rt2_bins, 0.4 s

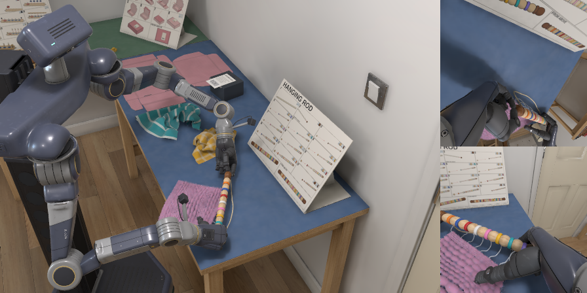R 488 -100 789, 2 59 -81, 100 2 4, 31, tips 60 -13 115, 22 32 96, 5 34 75, -9 37 58, -15 24 69. L 497 117 851, -2 -99 -10, -19 -10 98, 0, tips 17 -38 105, 20 -51 107, 6 -43 74, -10 -40 66, -21 -39 59. Base. Camera 642 -1079 1953, -11 77 -63, 99 12 -2

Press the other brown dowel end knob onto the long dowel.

0 128 128 128 128 128 128 173 128 128 128 128 128 128 128 128 128 127 130 127 128 128 128 128 115 126 128 128 128 255 128 127 128 128 128 128 128 128 128 128 128 128 128 128 128 128 128 128
